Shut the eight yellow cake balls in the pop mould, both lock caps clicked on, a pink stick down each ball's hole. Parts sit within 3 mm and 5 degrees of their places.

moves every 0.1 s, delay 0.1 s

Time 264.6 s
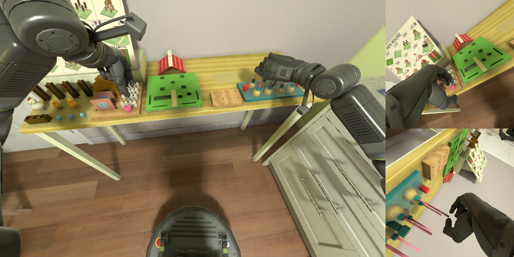C555 R569569371516526595401508514005t518532607i518561607m507544574r490541564l478540559e620576259 L452559328500600500519500402032t515477624i524430625m507430625r490460566l479461559e389549286

Rl501500501
Rr500499501
R500498499499500501500r500499501
R500496499496501502500
R500494500492502503500
R499492500487504505500
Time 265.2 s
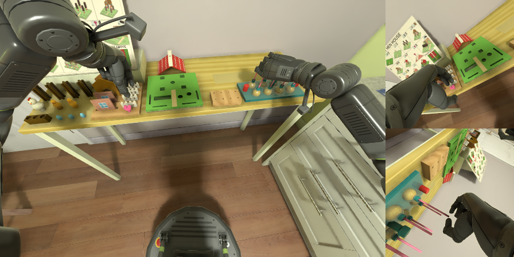C555 R569569371516529594401507515005t518532607i518561607m507544574r490540566l479540559e620576260 L452559328500600500519500402032t515477624i524430625m507430625r490460566l479461559e389549286

R499490500484505507500
R498488500481506508500
R499488501481506508500
R499488501481506508500
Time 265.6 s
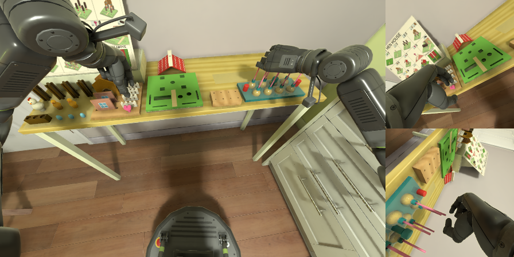C555 R569566371519550584402502520005t518532607i518561607m507544574r490540566l479540559e617571268 L452559328500600500519500402032t515477624i524430625m507430625r490460566l479461559e389549286

R500489501481506508500
R500490501481506508500
R500491501481506508500
R500492500481506508500
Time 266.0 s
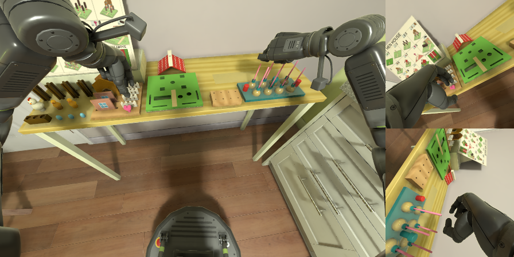C555 R569563371518574564404498529005t518532607i518561607m507544574r490540566l479540559e612565276 L452559328500600500519500402032t515477624i524430625m507430625r490460566l479461559e389549286

R501493500481506507500
R502495500481506507500
R503496500481506508500
R503498499481506508500
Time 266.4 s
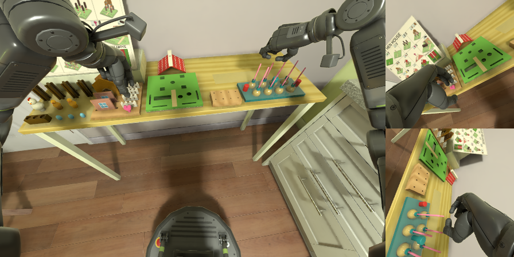C555 R570563371514590542407497537005t518532607i518561607m507544574r490540566l479540559e607559283 L452559328500600500519500402032t515477624i524430625m507430625r490460566l479461559e389549286

R504500499481506508500
R504502499481506507500
R504502499481506508500
R504502499481506508500
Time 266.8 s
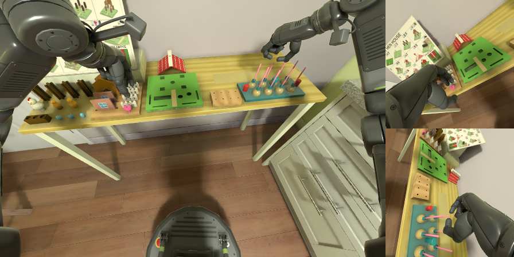C555 R571563370507598520410497544005t518532607i518561607m507544574r490540566l479540559e602554288 L452559328500600500519500402032t515477624i524430625m507430625r490460566l479461559e389549286

R503503499483506507500
R503507499488504504500
R502511498
R502508497
